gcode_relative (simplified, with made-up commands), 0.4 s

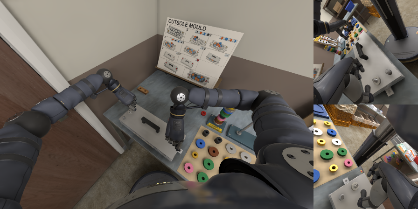R 282 -154 118, 1 0 -100, -94 35 -1, 25, tips 17 19 107, 16 74 107, 6 44 74, -10 41 66, -22 39 59. L 537 41 104, 13 -12 -98, 77 64 2, 24, tips 16 -20 106, 16 -75 108, 6 -43 74, -10 -41 65, -21 -40 58. Base. Head -14 52. Camera 123 -18 631, 60 -15 -79, -25 -97 0

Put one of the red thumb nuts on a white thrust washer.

T1 G91 G1 X0.0 Y0.0 Z0.0 A0.0 B0.0 C0.0 S25.0
T2 G91 G1 X0.0 Y0.0 Z0.0 A0.0 B0.0 C0.0 S83.3
T2 M100 (thumb) -1.1 30.4 17.4
T2 M100 (index) 4.9 -29.5 17.4
T2 M100 (middle) -0.1 -51.4 51.8
T2 M100 (little) 0.4 1.1 1.4
